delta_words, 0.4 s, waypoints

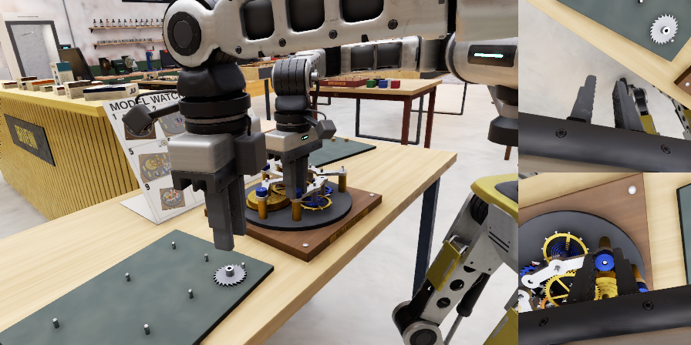R 52 268 597, 0 100 0, -70 0 -71, 22. L -47 196 334, 0 100 0, 39 0 92, 22. Base. Camera 363, -3 36 93, 100 7 0

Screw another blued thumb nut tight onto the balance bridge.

R right 0 cw 14 close 22 L right 0 tipaway 0 B500500500
